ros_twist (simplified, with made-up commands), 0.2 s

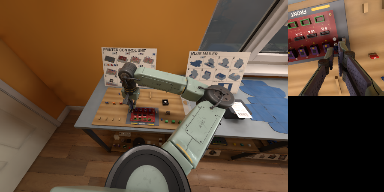R 591 101 73, 0 1 -100, 19 98 1, 8. Base. Head 4 48. Camera 234 5 568, 67 5 -74, 7 -100 0

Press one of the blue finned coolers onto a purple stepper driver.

twist: {linear: {x: 0.012, y: -0.073, z: -0.012}, angular: {x: 0.02, y: 0.00, z: 0.69}}
gripper: {position: 0.000}
cmd_vel: {linear: {x: 0.000, y: 0.000}, angular: {z: 0.00}}
head: {pan: 0.00, tilt: 0.00}
